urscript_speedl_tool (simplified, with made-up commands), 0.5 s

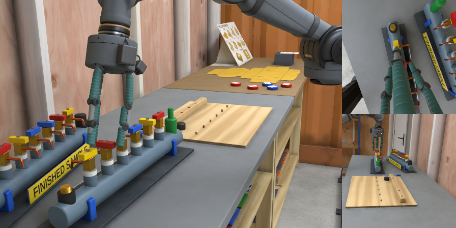R -145 254 753, -14 95 -29, -98 -17 -8, 59. Base. Camera 397, -1 27 96, 100 2 0

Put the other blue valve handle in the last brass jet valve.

speedl(in_tool([-0.041, -0.006, -0.068, -0.01, -0.08, 0.12]), a=5)
rq_move(184)
set_base([0.000, 0.000, 0.000])
